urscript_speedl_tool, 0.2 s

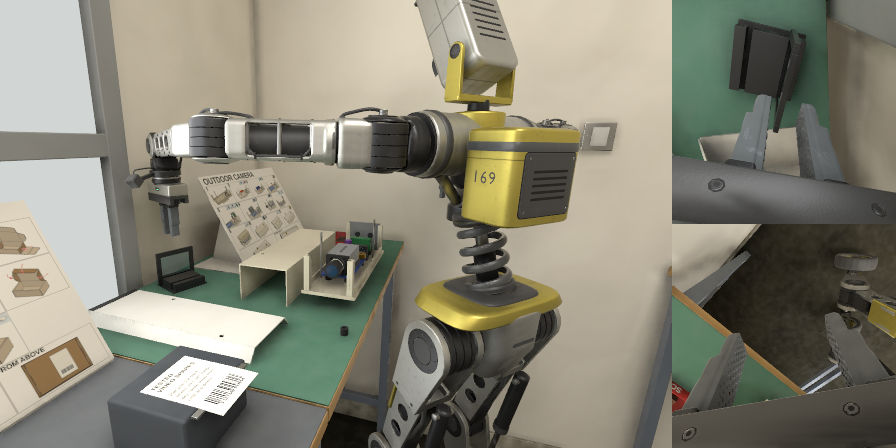R 378 166 1123, 0 100 0, 67 0 -74, 64. L -413 226 864, 0 100 1, -78 0 62, 22. Base. Camera 368, 0 23 97, 100 -2 0

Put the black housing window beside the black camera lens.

speedl(in_tool([0.000, 0.000, 0.000, 0.00, 0.00, 0.00]), a=5) # right
rq_move(107) # right
speedl(in_tool([-0.005, 0.002, 0.086, 0.00, 0.00, 0.00]), a=5) # left
rq_move(204) # left
set_base([0.000, 0.000, 0.00])
